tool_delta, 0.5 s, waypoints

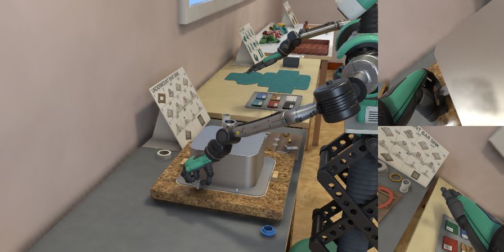R 384 530 2030, 0 100 -1, -91 0 41, 29, tips 55 104 74, 27 143 97, 4 153 102, -18 145 97, -40 124 83. L 26 680 1238, 2 100 4, 96 -1 -29, 9, tips 18 -30 107, 18 -64 108, 6 -45 62, -11 -43 56, -22 -42 51. Base. Camera 1513, 0 36 93, 100 0 0

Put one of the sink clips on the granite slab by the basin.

R500500500500500500499t500500500i500500500r500500501l501500500 L499500514500500500491t501490495i501507497m500500500r500500500l501500500
